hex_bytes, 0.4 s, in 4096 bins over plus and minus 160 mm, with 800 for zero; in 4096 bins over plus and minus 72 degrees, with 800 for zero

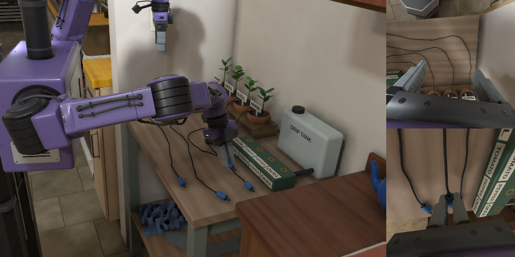R 132 628 1026, 29 94 -16, 79 -15 59, 15. L -110 383 1455, 0 100 0, -16 0 99, 94. Base. Camera 696, 2 45 89, 100 -4 0

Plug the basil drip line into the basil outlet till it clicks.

9A0AD26776FA99DABEFFF800800800800800800000800800800
